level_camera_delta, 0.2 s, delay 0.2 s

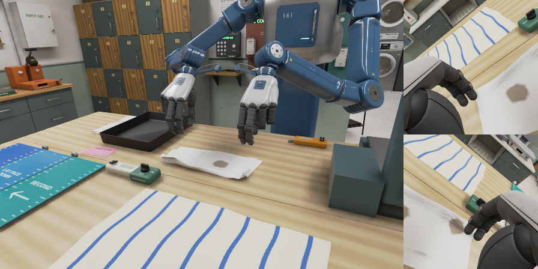R -79 309 886, -1 100 -1, -44 -2 -90, 71, tips 21 20 176, 34 112 178, 9 113 178, -14 57 94, -30 56 85. L 156 309 771, 0 100 -1, 44 1 90, 70, tips 21 -21 176, 33 -112 178, 9 -112 178, -14 -57 94, -30 -56 85. Camera 417, -1 37 93, 100 4 0

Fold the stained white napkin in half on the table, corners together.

R508497517502500499499t500500500r500500499l500500500 L507498516501500498501t500500500i500500500m500499500r500500500l500500500
